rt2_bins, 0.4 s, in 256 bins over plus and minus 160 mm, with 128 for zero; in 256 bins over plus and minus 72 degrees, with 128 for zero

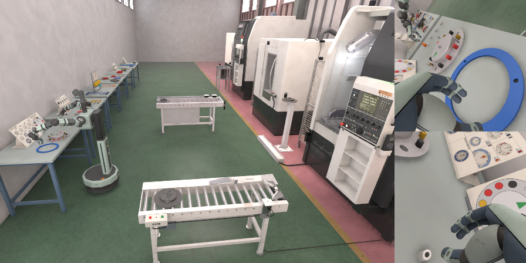R 604 -404 950, 0 1 -100, 76 65 0, 23, tips 13 22 104, 20 57 106, 6 57 106, -9 33 56. L 503 405 968, -1 -1 -100, 0 100 -1, 41, tips 13 -12 104, 20 -66 105, 5 -67 105, -8 -34 56. Base. Camera -1120 3157 2307, -12 -91 -41, -99 12 1

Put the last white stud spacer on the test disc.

0 128 121 116 128 128 127 181 128 128 128 128 128 128 128 128 128 128 128 128 128 128 128 128 128 128 123 128 128 128 128 128 128 128 128 128 128 128 128 128 128 128
